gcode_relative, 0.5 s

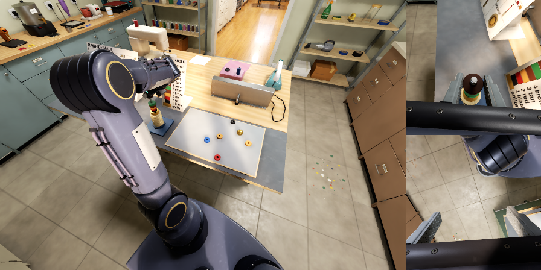R 178 -279 350, 0 0 -100, 0 100 0, 110. L 369 591 229, -2 71 -70, 100 3 0, 34. Camera 33 44 653, 51 36 -78, 57 -82 0

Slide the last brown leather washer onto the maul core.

T1 G91 G1 X0.4 Y0.0 Z-0.1
T2 G91 G1 X0.1 Y0.2 Z-28.7 A-0.3 B-0.1 C0.1 S45.9
